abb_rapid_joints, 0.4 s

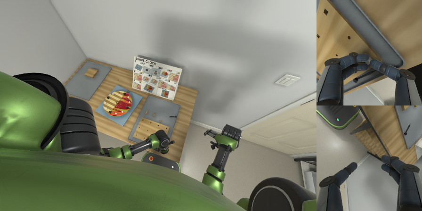R joints 11 -14 110 -14 -102 -69, 384 -253 978, 24 35 -91, 52 74 42, 56, tips 0 -37 145, 12 36 147, -12 36 147. L joints -45 -20 97 23 -80 80, 245 55 870, 23 20 -95, -73 -61 -30, 1, tips 0 10 129, 12 -9 131, -12 -9 131. Torso joints 842. Base. Camera 91 21 1828, 43 16 -89, 34 -94 0
T_ROB_R: MoveAbsJ [11.3,-13.7,109.9,-13.8,-101.9,-68.6], vmax, fine, tool0;
T_ROB_R: g_MoveTo 55.7;
T_ROB_R: Set_thumb [0.0,-36.8,144.9];
T_ROB_R: Set_index [11.5,36.0,146.7];
T_ROB_R: Set_middle [-11.5,36.0,146.6];
T_ROB_L: MoveAbsJ [-45.4,-19.7,96.6,22.5,-79.9,80.5], vmax, fine, tool0;
T_ROB_L: g_MoveTo 1.5;
T_ROB_L: Set_thumb [0.0,9.7,129.0];
T_ROB_L: Set_index [11.5,-9.0,130.7];
T_ROB_L: Set_middle [-11.5,-8.8,130.5];
Set_torso [842.3];
Set_base [0.0,0.0,0.0];

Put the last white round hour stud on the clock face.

T_ROB_R: g_MoveTo 55.8;
T_ROB_R: Set_thumb [0.0,-36.9,144.9];
T_ROB_R: Set_index [11.5,36.4,146.7];
T_ROB_L: MoveAbsJ [-45.2,-20.5,100.1,22.4,-82.4,81.4], vmax, fine, tool0;
T_ROB_L: g_MoveTo 0.0;
T_ROB_L: Set_thumb [0.0,7.6,127.8];
T_ROB_L: Set_index [11.5,-6.9,129.6];
T_ROB_L: Set_middle [-11.5,-7.7,130.0];
